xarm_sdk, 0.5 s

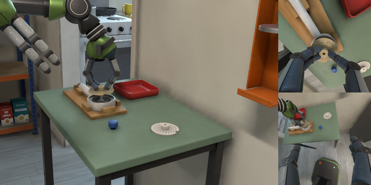R 404 -55 1105, 57 29 -77, 31 -94 -13, 126, tips 0 -75 146, 12 74 147, -12 74 147. L 574 216 934, 0 0 -100, 94 -35 0, 16, tips 0 17 144, 12 -16 146, -12 -16 146. Base. Camera 440 -747 1256, 24 91 -33, 97 -24 3
right.set_servo_cartesian([404.1, -54.7, 1105.4, -170.7, -39.0, 12.2])
right.set_gripper_position(850)
right.move_thumb(0.0, -74.9, 145.6)
right.move_index(11.5, 73.6, 146.7)
right.move_middle(-11.5, 73.6, 146.7)
left.set_servo_cartesian([573.7, 216.1, 934.3, 180.0, 0.0, 69.7])
left.set_gripper_position(108)
left.move_thumb(0.0, 17.1, 144.4)
left.move_index(11.5, -15.5, 145.7)
left.move_middle(-11.5, -16.4, 145.9)
base.move(0.0, 0.0, 0.0)

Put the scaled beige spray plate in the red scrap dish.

right.set_servo_cartesian([404.2, -54.6, 1105.4, -170.8, -39.1, 12.3])
left.set_servo_cartesian([579.3, 223.4, 941.0, 173.4, -3.5, 70.4])
left.set_gripper_position(10)
left.move_thumb(0.0, 14.2, 143.3)
left.move_index(11.5, -12.8, 144.9)
left.move_middle(-11.5, -12.9, 144.9)
